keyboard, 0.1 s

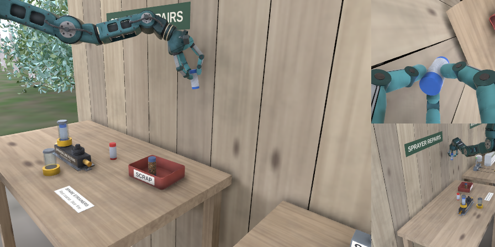R 31 84 989, 45 89 4, -87 43 23, 23, tips 0 -19 151, 17 10 151, -18 10 151. Base. Camera 452, 1 27 96, 100 -2 0

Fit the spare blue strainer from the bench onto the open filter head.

> x15 B -20 0 0.0
